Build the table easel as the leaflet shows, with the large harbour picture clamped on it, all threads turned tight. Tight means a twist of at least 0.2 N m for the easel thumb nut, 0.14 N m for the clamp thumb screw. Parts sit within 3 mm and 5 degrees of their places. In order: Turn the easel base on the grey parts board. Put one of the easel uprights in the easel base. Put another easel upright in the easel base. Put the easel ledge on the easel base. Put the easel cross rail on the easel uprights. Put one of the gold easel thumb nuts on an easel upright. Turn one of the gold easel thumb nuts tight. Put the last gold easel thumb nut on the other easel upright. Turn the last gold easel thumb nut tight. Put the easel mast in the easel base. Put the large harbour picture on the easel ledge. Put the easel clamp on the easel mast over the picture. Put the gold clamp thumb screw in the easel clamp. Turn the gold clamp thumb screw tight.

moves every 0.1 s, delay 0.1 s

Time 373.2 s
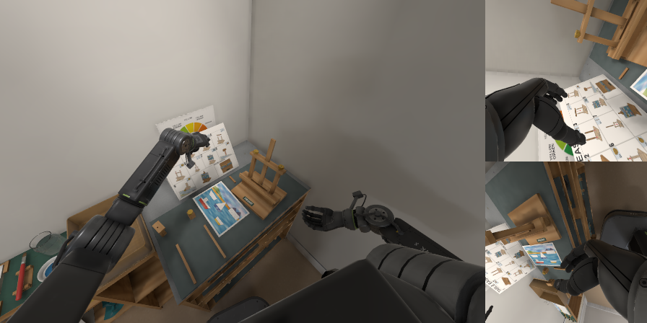C546 R560637320407496536497600504022t513522605i518557605m503557606r489557602l477559592e615589233 L455614381464582545426503433070t513502604i518419606m503419605r489419602l476419589e428592278 E480545

hold
hold
R500501499 L499501498
R499504498e500506501 L498505498e500506500
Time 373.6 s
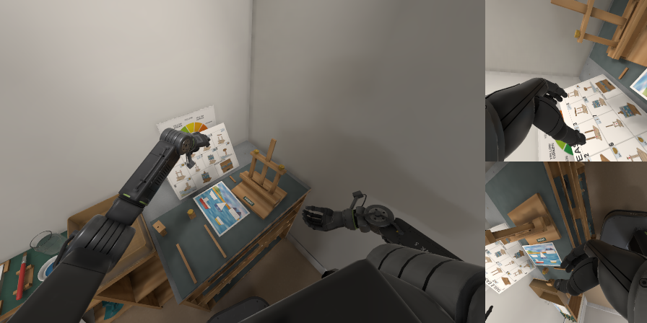C546 R561637320407496536497600504022t513522605i518557605m503557606r489557602l477559592e615590233 L456615381464582545426503433070t513502604i518419606m503419605r489419602l476419589e428592278 E480545

R498510498e500512501 L498511498e500511500
R499517498e500519501 L499517498e501518501
R499523499e500524501 L500523499e501523501
R500529499e500529501 L500529499e501528500
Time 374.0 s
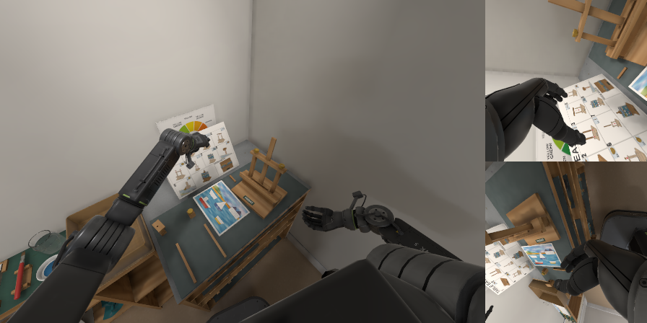C546 R561637320407496536497600504022t513522605i518557605m503557606r489557602l477559592e615591233 L455615381464582545426503433070t513502604i518419606m503419605r489419602l476419589e428593279 E480545

R500535499e499533502 L500534499e502531500
R500535499e499533502 L499534498e502532500
R499532499e499532501 L499532498e501531500
R499530498e500530501 L499530498e501530500
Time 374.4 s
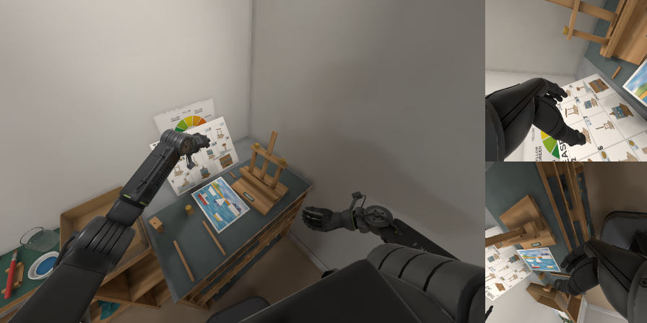C546 R561638320407496536497600504022t513522605i518557605m503557606r489557602l477559592e615592233 L455616381464582545426503433070t513502604i518419606m503419605r489419602l476419589e428593278 E480545

R499529498e500530501 L499529498e501529501
R499528498e500529501 L500528498e501528501
R499526499e500528501 L500526499e501527501
R499527499e500528501 L500527499e501527501
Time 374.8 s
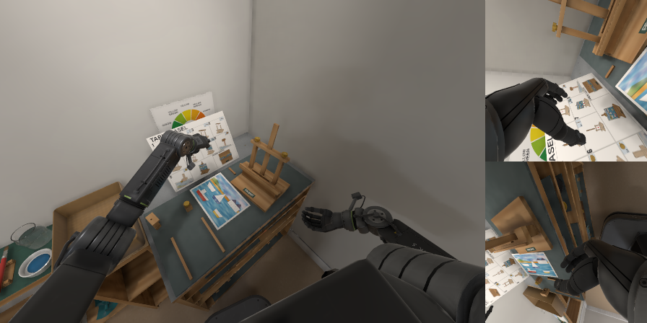C546 R561639320407496536497600504022t513522605i518557605m503557606r489557602l477559592e615592233 L455616381464582545426503433070t513502604i518419606m503419605r489419602l476419589e428593278 E480545

R500527499e500528501 L499527499e501527501
R500527499e500528501 L499527498e500527501
R500526499e501527501 L499526498e500527501
R499527499e500528501 L499527498e500528501
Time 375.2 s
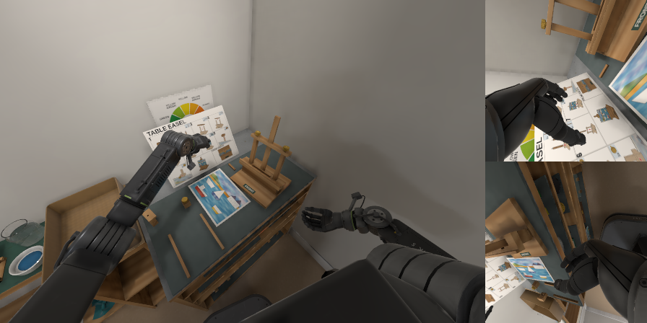C546 R561639320407496536497600504022t513522605i518557605m503557606r489557602l477559592e615592233 L455617381464582545426503433070t513502604i518419606m503419605r489419602l476419589e428593278 E480545

R499527498e501528501 L499526499e501528501
R499529498e500530501 L499529499e501529501
R500529499e500530501 L500529499e501529501
R500528499e500530501 L500529498e501529501
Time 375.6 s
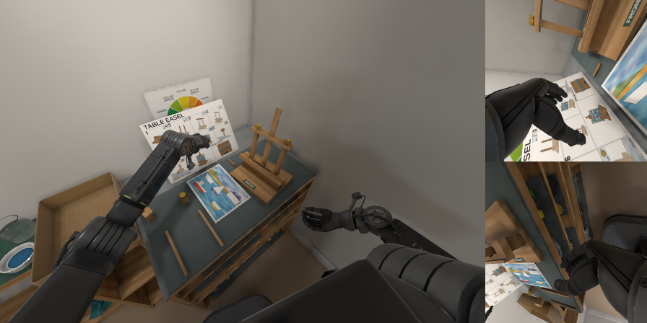C546 R560638320407496536497600504022t513522605i518557605m503557606r489557602l477559592e615591233 L455616381464582545426503433070t513502604i518419606m503419605r489419602l476419589e428593278 E480545

R500528499e500530501 L500528498e501529500
R499528499e500529501 L499528498e501529500
R499527499e500529501 L499527499e501528501
R499528499e500529501 L499527499e501528501
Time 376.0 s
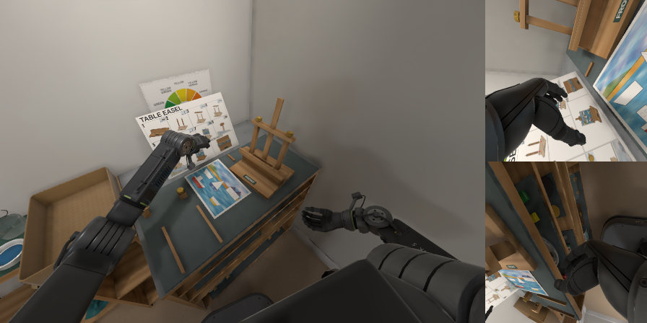C546 R561638320407496536497600504022t513522605i518557605m503557606r489557602l477559592e615592233 L455616381464582545426503433070t513502604i518419606m503419605r489419602l476419589e428593278 E480545

R500527499e500528501 L500527499e501528501
R500525499e501527500 L500525499e500527501
R500520499e502524500 L500520499e500525502
R499514499e501518500 L499514499e500518502
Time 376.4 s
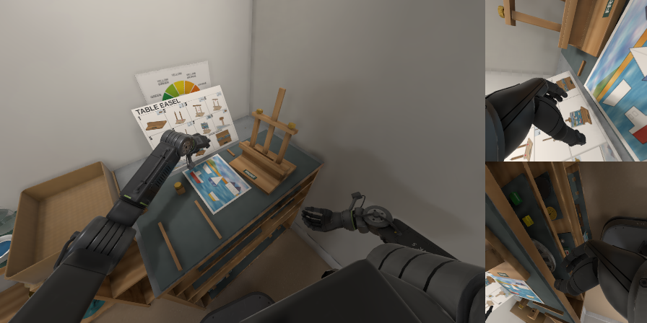C546 R561638320407496536497600504022t513522605i518557605m503557606r489557602l477559592e615591233 L456616381464582545426503433070t513502604i518419606m503419605r489419602l476419589e428593278 E480545

R499508499
hold
L500501498
hold
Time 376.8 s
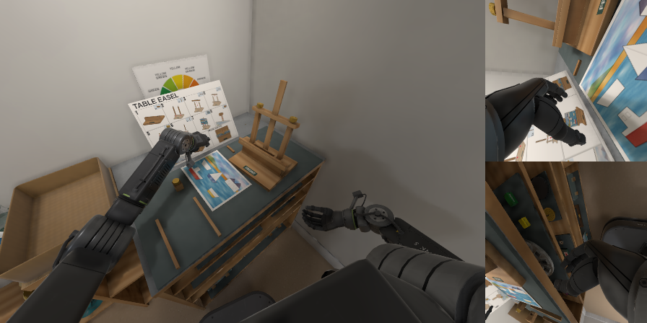C546 R560637320407496536497600504022t513522605i518557605m503557606r489557602l477559592e615590233 L455614381464582545426503433070t513502604i518419606m503419605r489419602l476419589e428592279 E480545

hold
hold
L495505506
L491511513
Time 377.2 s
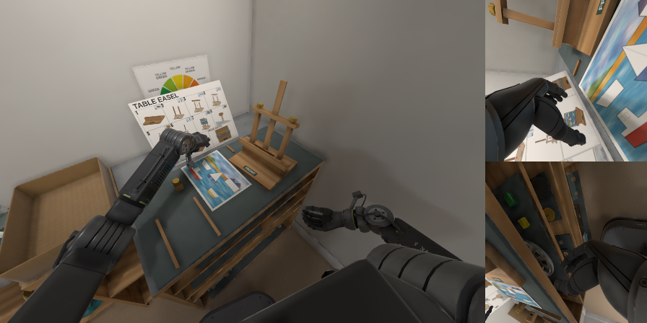C546 R561637321407496536497600504022t513522605i518557605m503557606r489557602l477559592e615590233 L455615382464582545426503433070t513502604i518419606m503419605r489419602l476419589e428592279 E480545

L488517517
L488520517
L491521512
L494521507
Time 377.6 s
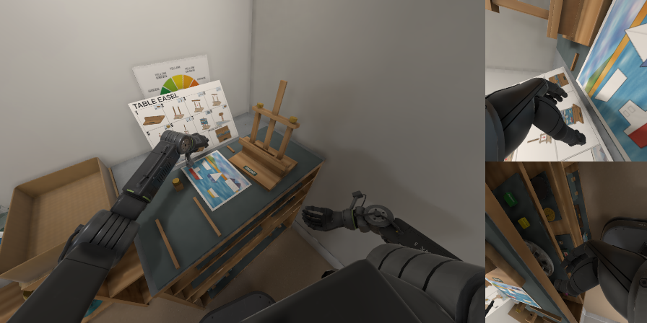C546 R560637321407496536497600504022t513522605i518557605m503557606r489557602l477559592e615590233 L452621387464582544426503433070t513502604i518419606m503419605r489419602l476419589e431589281 E480545

L497516503
hold
hold
hold
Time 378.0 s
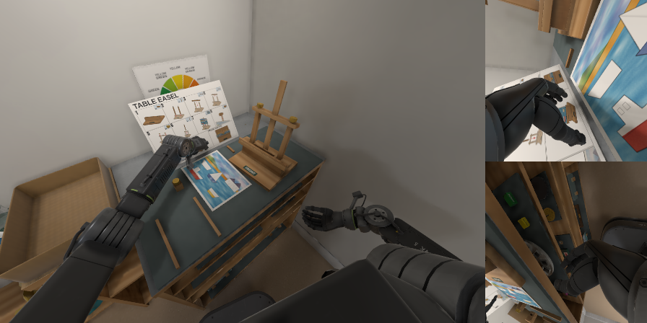C546 R560637320407496536497600504022t513522605i518557605m503557606r489557602l477559592e615590233 L451625388464582545426503433070t513502604i518419606m503419605r489419602l476419589e433589282 E480545

hold
L500503498
L500507498
L500511498500501499500
L500512498
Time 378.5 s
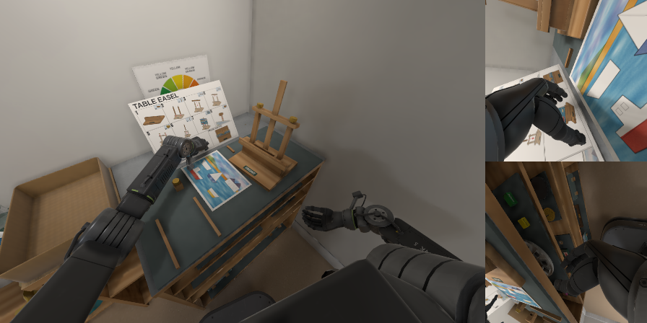C546 R560637321407496536497600504022t513522605i518557605m503557606r489557602l477559592e615590233 L451627388464582545426503433070t513502604i518419606m503419605r489419602l476419589e433590281 E480545

L500512499e500499501
L500511498e499499501
L501508496e497500500
L504504492
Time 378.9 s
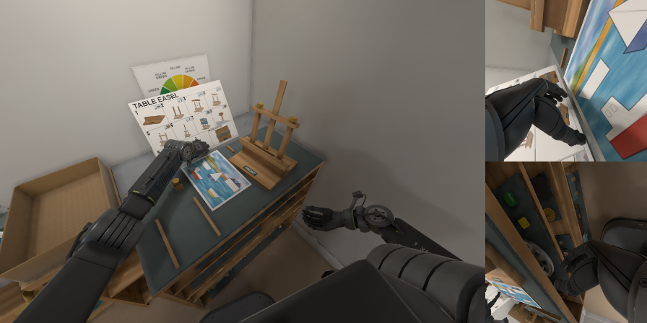C546 R560637321407496536497600504022t513522605i518557605m503557606r489557602l477559592e615590233 L452630388465582545425504434070t513502604i518419606m503419605r489419602l476419589e433590281 E480545

L508502488
L511500484
L514500480
L516500477
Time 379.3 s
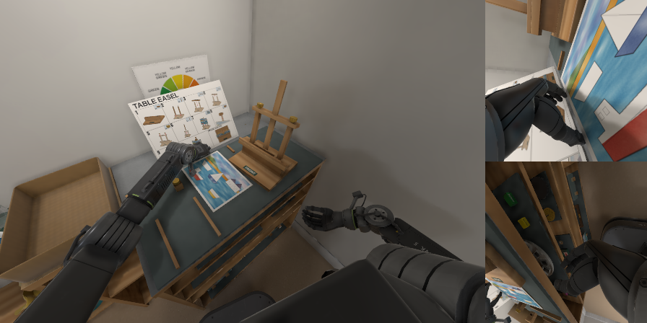C546 R561637320407496536497600504022t513522605i518557605m503557606r489557602l477559592e615590233 L454631384465582545425504434070t512502604i517419606m503419605r489419602l476419589e431593279 E480545

L517499476
L518499476
L518499475
L519499475
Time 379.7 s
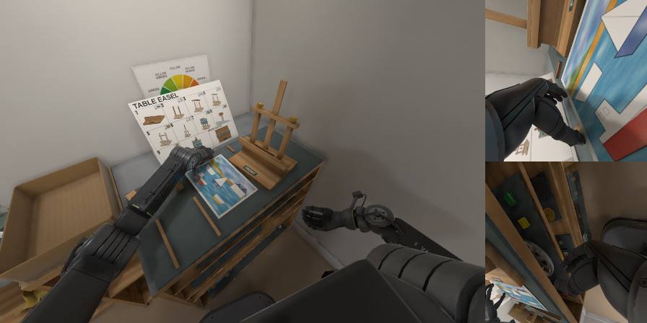C546 R561637321407496536497600504022t513522605i518557605m503557606r489557602l477559592e615590233 L459631377465582545425504434070t513502604i517419606m503419605r489419602l476419589e428599274 E480545

L518500475
L518500475
L518499476
L518499476
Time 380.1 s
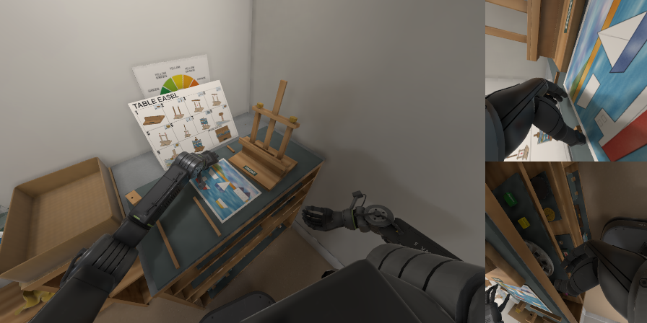C546 R560637321407496536497600504022t513522605i518557605m503557606r489557602l477559592e615590233 L465631370465582545425504434070t513502604i517419606m503419605r489419602l476419589e428603270 E480545

L518499476
L518500475
L518499475
L518500475
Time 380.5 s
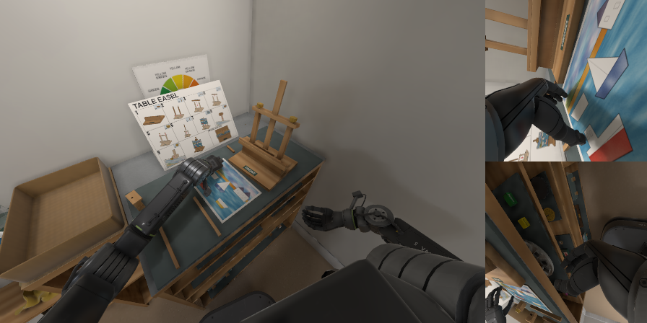C546 R560637321407496536497600504022t513522605i518557605m503557606r489557602l477559592e615590233 L471631363465582545425504434070t513502604i517419606m503419605r489419602l476419589e428607267 E480545

L518499476
L517498478
L511490485
L505482492
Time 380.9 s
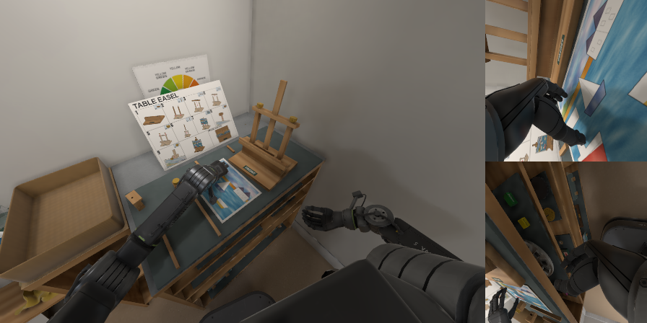C546 R560637321407496536497600504022t513522605i518557605m503557606r489557602l477559592e615590233 L476631356465582545425504434070t513502604i517419606m503419605r489419602l476419589e429610264 E480545

L501476498e496490509
L499474500e493485512
L498481500e493487510
hold
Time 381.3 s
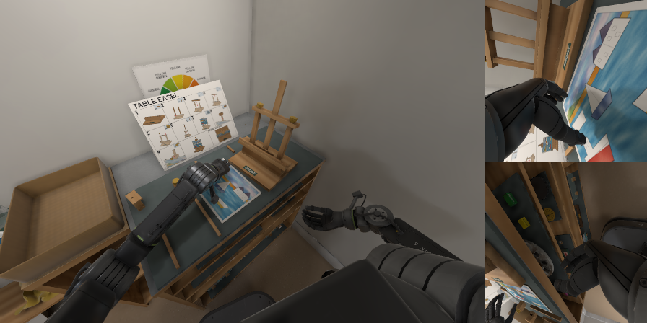C546 R560637321407496536497600504022t513522605i518557605m503557606r489557602l477559592e615590233 L477624355465582545425504434070t513502604i517419606m503419605r489419602l476419589e427606267 E480545

L499495499
hold
hold
hold
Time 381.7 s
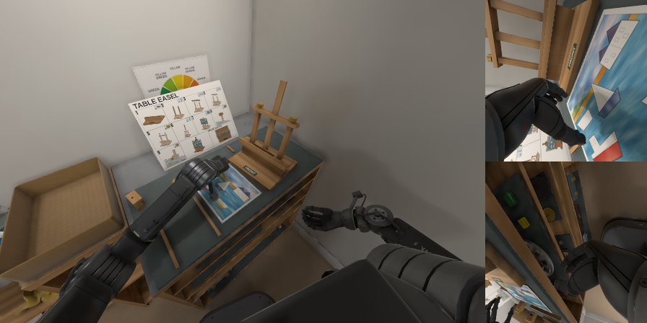C546 R560637321407496536497600504022t513522605i518557605m503557606r489557602l477559592e615590233 L477622355465582545425504434070t513502604i517419606m503419605r489419602l476419589e426606268 E480545

L491499510
L481499521500499500500
L470499534
L463499542
L462500544500499500500
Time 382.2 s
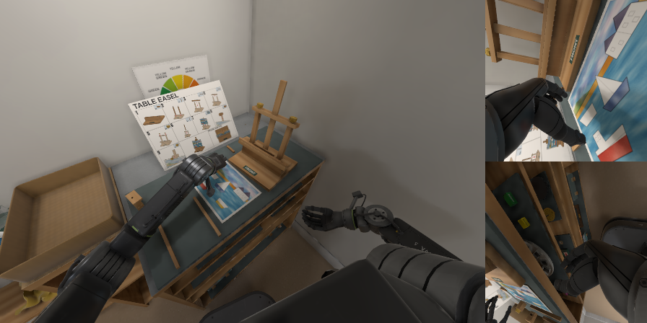C546 R560637321407496536497600504022t513522605i518557605m503557606r489557602l477559592e615590233 L472622362464582544426503433070t513502604i517419606m503419605r489419602l476419589e426602271 E480545

L464501541
L473508530
L481514520501499501500
L490514509
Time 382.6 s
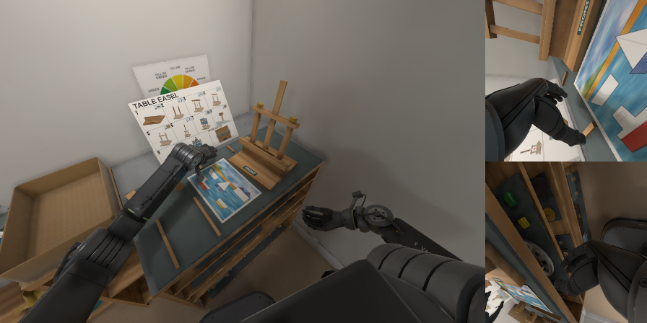C546 R560637321407496536497600504022t513522605i518557605m503557606r489557602l477559592e615590233 L462624374464582544426503433070t513502604i517419606m503419605r489419602l476419589e426597275 E480545

L495509504
hold
hold
hold
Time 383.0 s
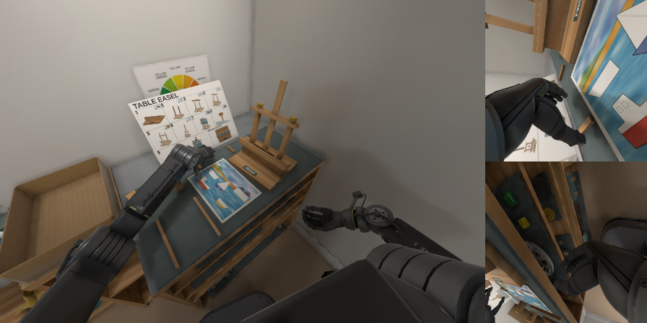C546 R560637321407496536497600504022t513522605i518557605m503557606r489557602l477559592e615590233 L460627376463582544426503432070t513502604i517419606m503419605r489419602l476419589e427597275 E480545

hold
L500503498
L500507498500500499500
L500511499
L500513499
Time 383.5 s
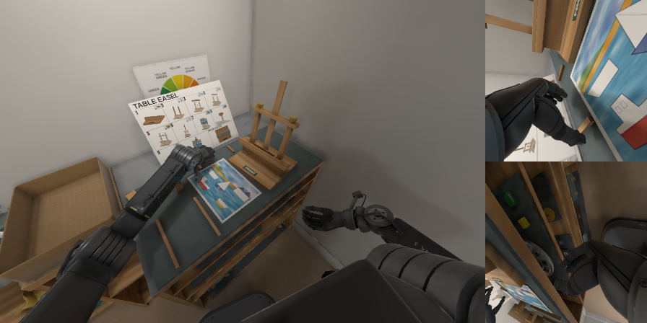C546 R560637321407496536497600504022t513522605i518557605m503557606r489557602l477559592e615590233 L460629376463582544426503432070t513502604i517419606m503419605r489419602l476419589e427598275 E480545

L500513499
L500512498
L502509496
L504505493
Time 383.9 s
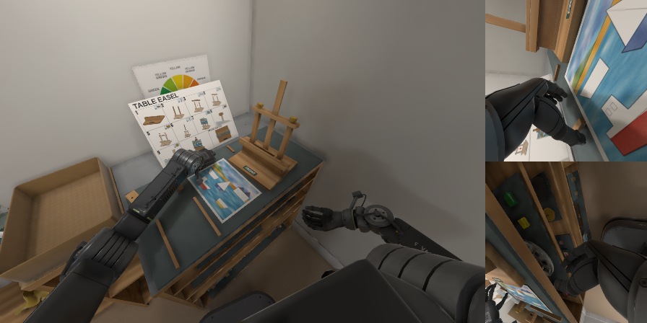C546 R560637321407496536497600504022t513522605i518557605m503557606r489557602l477559592e615590233 L460632376463582544426503432070t513502604i517419606m503419605r489419602l476419589e428599274 E480545

L508501489
L511500485
L514499481
L517500478
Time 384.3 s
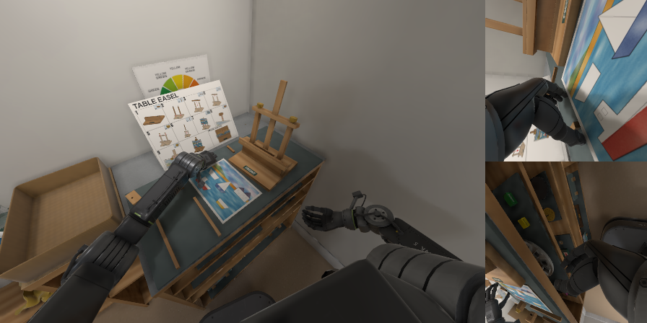C546 R561637321407496536497600504022t513522605i518557605m503557606r489557602l477559592e615590233 L463633373464582544426503432070t512502604i517419606m503419605r489419602l476419589e428602272 E480545

L518499477
L519500476
L518499476
L518500476
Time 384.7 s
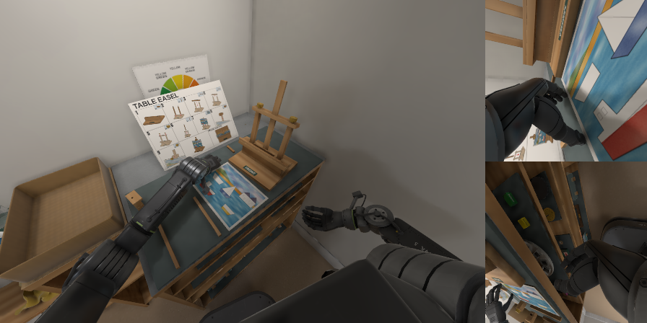C546 R560637321407496536497600504022t513522605i518557605m503557606r489557602l477559592e615590233 L468633366463582544426503432070t512502604i517419606m503419605r489419602l476419589e428605268 E480545

L518499476
L519499476
L518499477
L517498478
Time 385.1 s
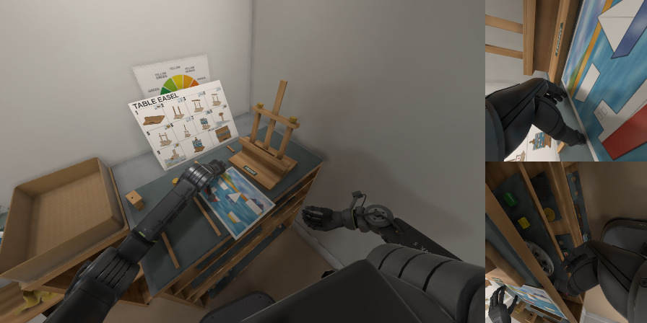C546 R560637321407496536497600504022t513522605i518557605m503557606r489557602l477559592e615590233 L474633359463582544426503432070t512502604i517419606m503419605r489419602l476419589e429609265 E480545

L512491485
L506482492
L501475498
L498474500
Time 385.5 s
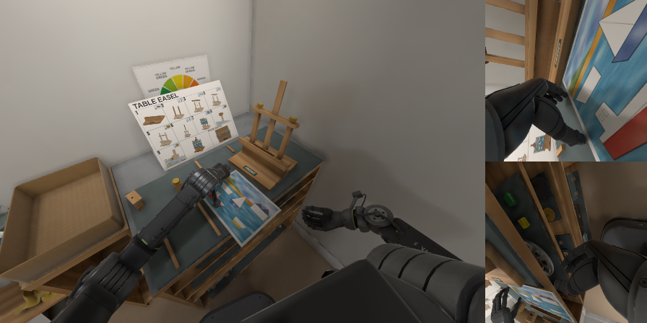C546 R560637321407496536497600504022t513522605i518557605m503557606r489557602l477559592e615590233 L477630355464582544426504432070t513502604i517419606m503419605r489419602l476419589e429609265 E480545

L498481500
hold
hold
hold
